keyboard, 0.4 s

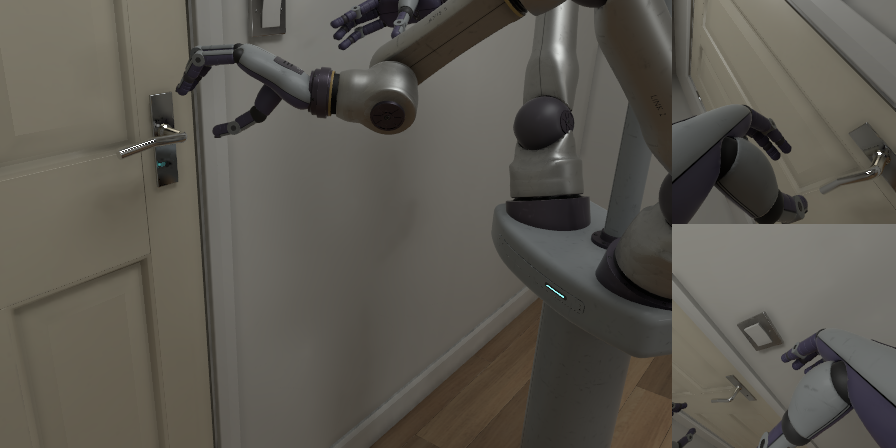R 57 118 1169, -58 44 -69, -76 1 65, 106, tips 16 -12 136, 28 115 137, 6 116 138, -18 116 134. L -173 192 883, -83 55 7, 55 84 -4, 56, tips 17 -14 137, 26 -86 138, 5 -87 138, -15 -86 134. Camera 1282, 1 38 93, 100 -2 0

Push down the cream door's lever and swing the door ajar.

L> a31 f12 w13 k14 e11 l3 x11 thumb 0 -3 0 index 0 3 0 middle 0 3 0 ring 0 1 0
